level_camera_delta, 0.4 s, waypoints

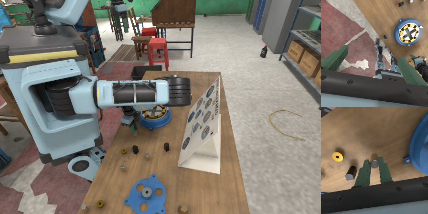R -182 671 673, 1 100 1, 38 -1 93, 19. L -235 264 1082, 0 100 0, 50 0 -86, 110. Base. Camera 745, -4 62 79, 100 6 0

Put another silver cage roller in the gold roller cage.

R515422527500488500481 L500500500 B500500500
